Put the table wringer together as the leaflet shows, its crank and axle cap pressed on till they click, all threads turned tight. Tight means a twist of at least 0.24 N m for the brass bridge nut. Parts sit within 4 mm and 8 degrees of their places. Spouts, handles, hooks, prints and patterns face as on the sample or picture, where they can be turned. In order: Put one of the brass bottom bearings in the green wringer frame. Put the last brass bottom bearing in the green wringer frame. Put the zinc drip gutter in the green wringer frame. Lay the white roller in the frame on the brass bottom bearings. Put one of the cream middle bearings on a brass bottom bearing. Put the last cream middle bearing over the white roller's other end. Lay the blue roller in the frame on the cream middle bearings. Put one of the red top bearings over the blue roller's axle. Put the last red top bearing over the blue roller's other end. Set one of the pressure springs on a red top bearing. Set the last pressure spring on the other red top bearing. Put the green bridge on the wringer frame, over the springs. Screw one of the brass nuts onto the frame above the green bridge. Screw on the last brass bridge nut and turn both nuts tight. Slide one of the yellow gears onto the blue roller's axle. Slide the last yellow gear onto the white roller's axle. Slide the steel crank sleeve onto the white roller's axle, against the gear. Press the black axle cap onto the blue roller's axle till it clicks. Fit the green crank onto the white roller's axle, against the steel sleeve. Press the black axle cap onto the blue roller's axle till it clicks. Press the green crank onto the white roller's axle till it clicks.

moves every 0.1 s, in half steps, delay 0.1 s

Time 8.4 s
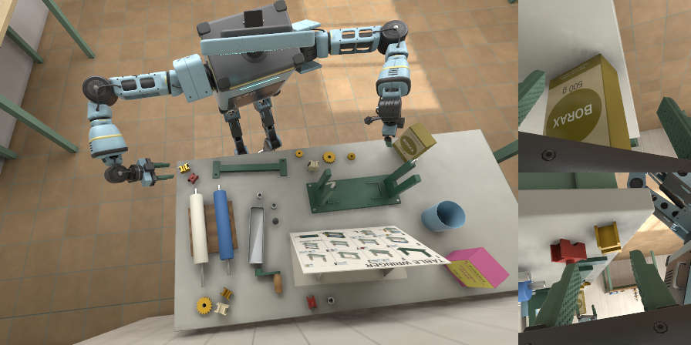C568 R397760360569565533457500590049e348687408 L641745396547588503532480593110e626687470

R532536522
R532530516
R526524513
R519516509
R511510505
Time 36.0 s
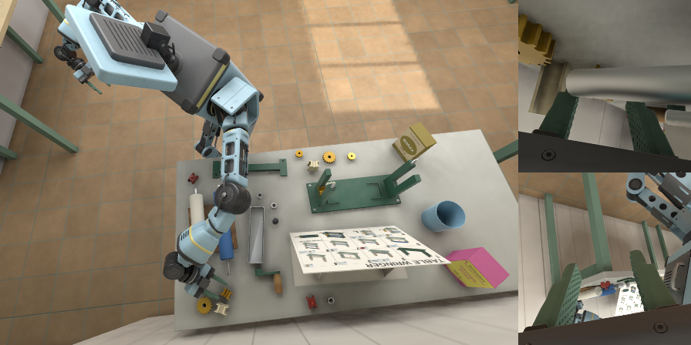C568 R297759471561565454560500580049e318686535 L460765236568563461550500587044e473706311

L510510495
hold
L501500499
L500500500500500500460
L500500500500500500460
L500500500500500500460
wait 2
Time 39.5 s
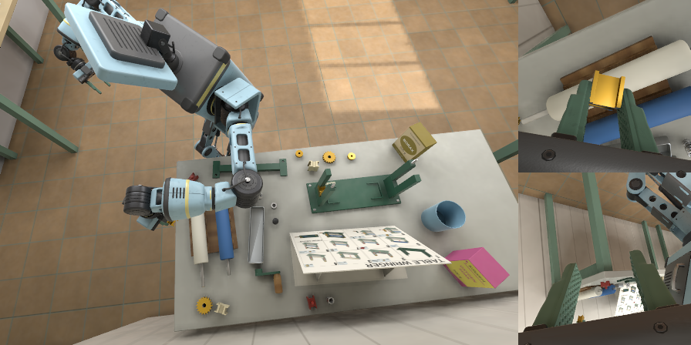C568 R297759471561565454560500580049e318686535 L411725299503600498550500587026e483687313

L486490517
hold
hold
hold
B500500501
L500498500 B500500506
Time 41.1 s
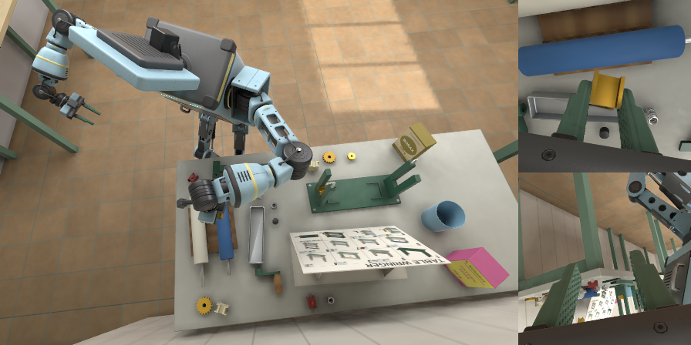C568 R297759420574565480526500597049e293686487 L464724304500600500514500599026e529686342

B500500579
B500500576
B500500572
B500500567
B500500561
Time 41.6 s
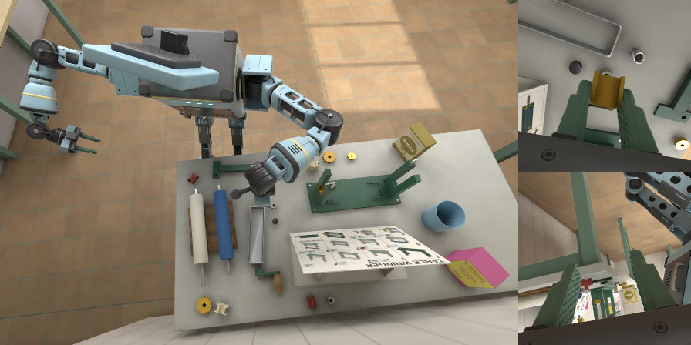C568 R310759383576565502497500600049e287686446 L503724318500600500486500599026e555686373

B499500553
B499500543
B500500533
B500500522
B500500511
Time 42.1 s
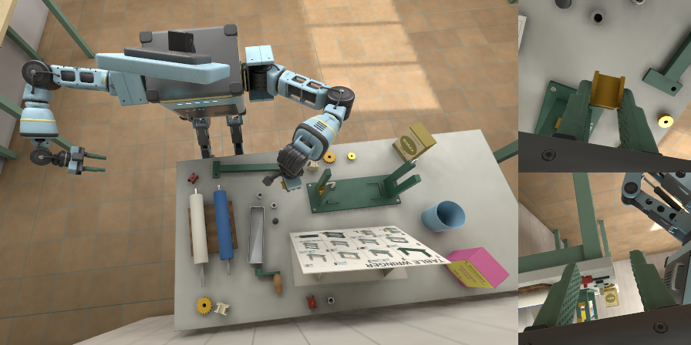C568 R321759366575565513482500598049e289686425 L522724330500600500471500596026e564686392

hold
hold
hold
hold
L503498500500496500500
L520492502496478499500
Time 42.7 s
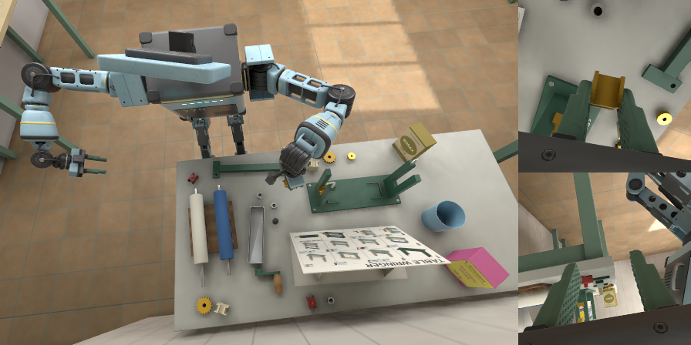C568 R322759365575565514482500598049e289686424 L522724331500600500470500595026e564686393

L540484502492456500500
L550472503487442502500
L552462503486438503500
L550456503486436503500
L548454501486434503500
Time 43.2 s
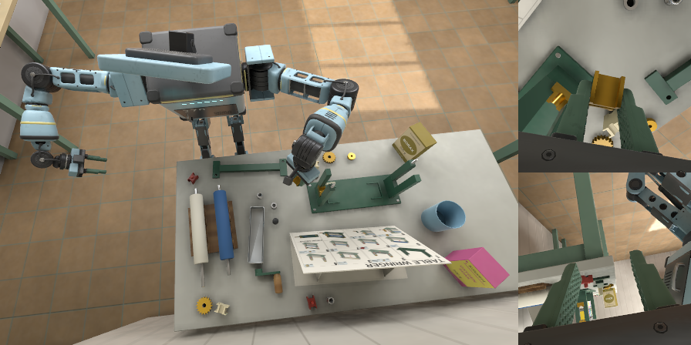C568 R322759365575565514482500598049e289686424 L534717331501600490430508571026e569686402

L548454501486434506500e511488529
L548454501486436509500e511486532
L550454503485436510500
L550456503485436510500
L551458501485434513500
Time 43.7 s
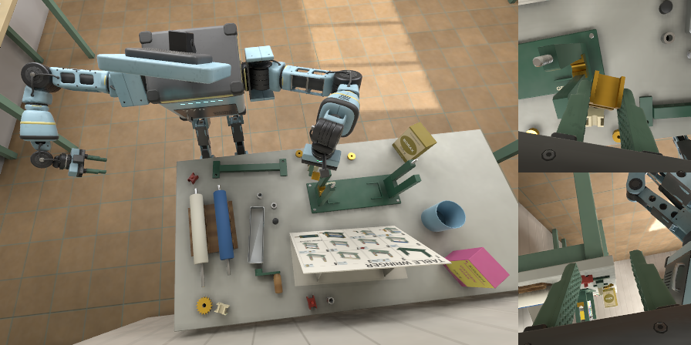C568 R322759365575565514482500598049e289686424 L547705332503598478402507517026e572684409

L552460503485436516500
L555464503484436517500
L558468503484436517500
L560474504485438519500
L561480505484440520500
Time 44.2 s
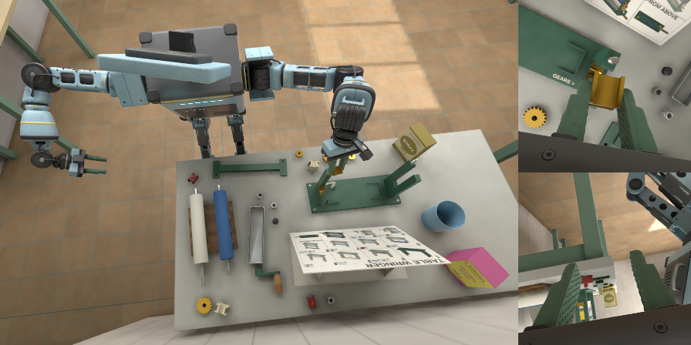C568 R322759365575565514482500598049e289686424 L562695333504594466410489457026e575684416

L561486505484440523500
L561492505482440525500
L564500505484440526500
L564504505482442527500
L564506505484442529500
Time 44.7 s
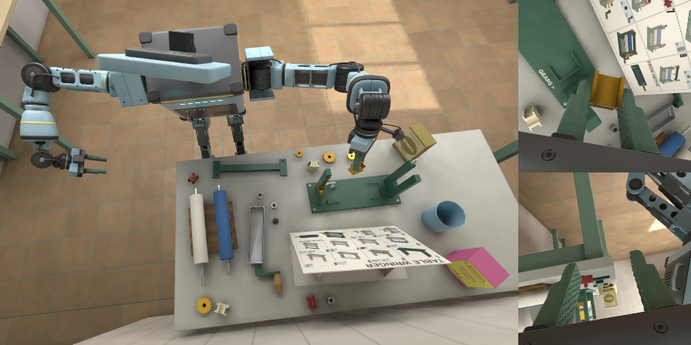C568 R322759365575565514482500598049e289686424 L579693334505589455452463420026e577689423

L562508507482442530500
L561510505481442532500
L561510508483444533500
L561508508483446536500
L561508505483446536500
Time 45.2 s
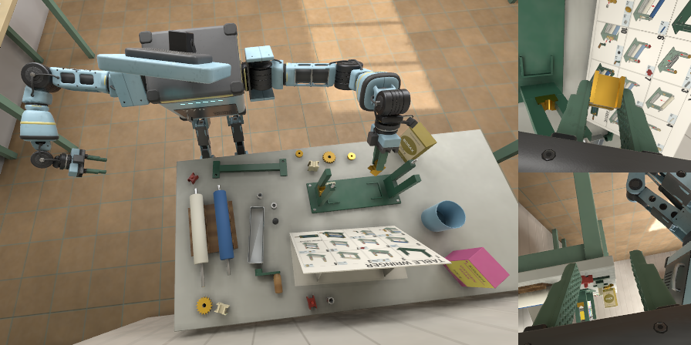C568 R322759365575565514482500598049e289686424 L596696336506583444512444418026e579693430

L562506507483446536500
L563506509483448539500
L563506509481450540500
L564506508481450540500
L564506508481450543500
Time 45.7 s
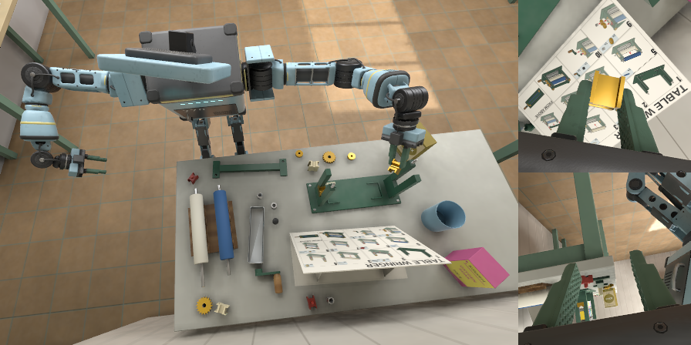C568 R322759365575565514482500598049e289686424 L613698337507575435567448447026e580695433

L563506509481452543500
L563508509483452544500
L561512508482454546500
L553518508481458543500
L541526509484462540500
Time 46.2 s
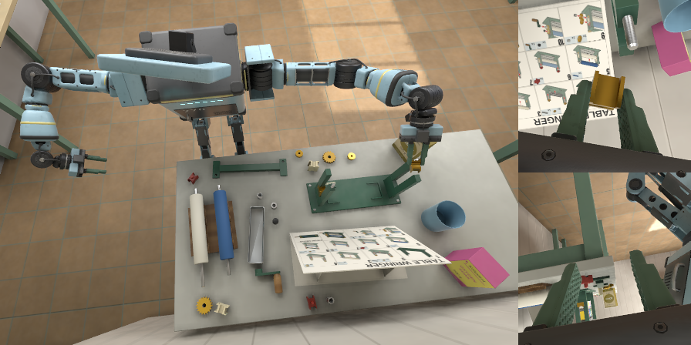C568 R322759365575565514482500598049e289686424 L630701340508567426598480492026e580696433

L523526505488474530500
L507526501492484520500
L500522500497492509500
L499516501
L499508501500500500500
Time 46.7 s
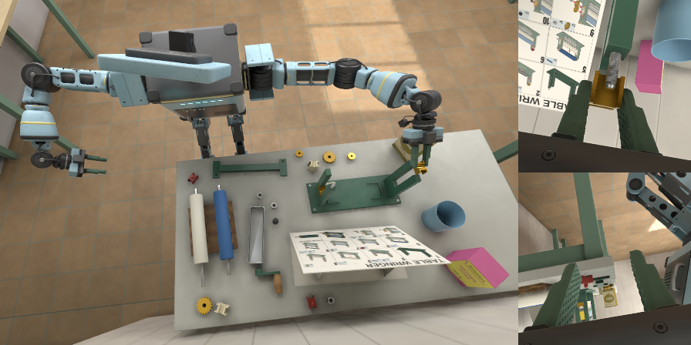C568 R322759365575565514482500598049e289686424 L635708340509563423599500511026e580698436

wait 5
L499498499
hold
hold
hold
L500504503499498499500
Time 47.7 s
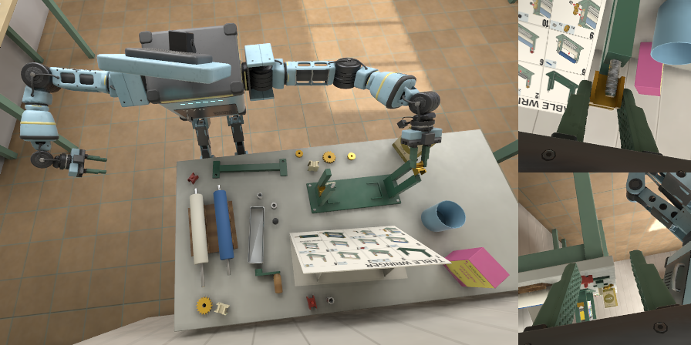C568 R322759365575565514482500598049e289686424 L635708340509563423599500511026e580698436

L500510506
L502512504
L501508501
L503504500
hold
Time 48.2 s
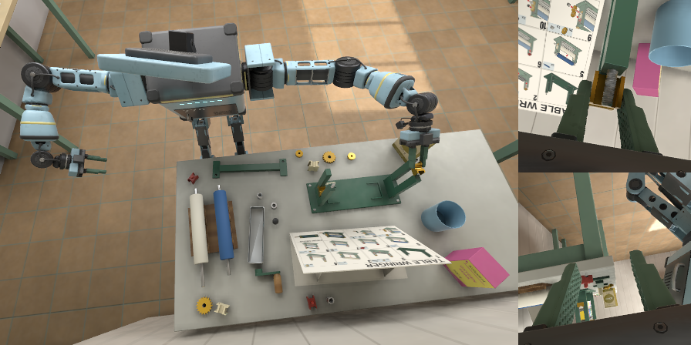C568 R322759365575565514482500598049e289686424 L635711341510562423599499512026e580699438

L497500500
L493502502
L496504502
L500506500499500501500
L501504499
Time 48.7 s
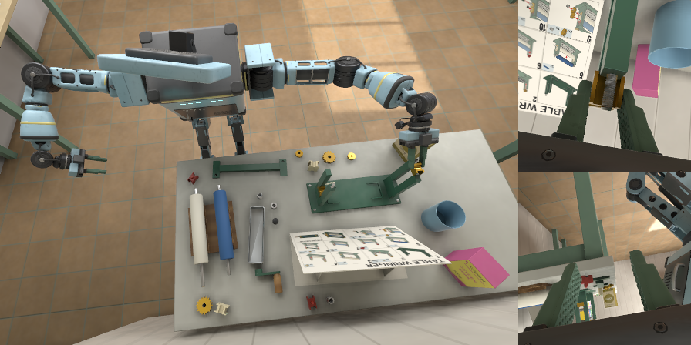C568 R322759365575565514482500598049e289686424 L635711341510562422599499512026e580699439

hold
hold
hold
L500522500
L500548500
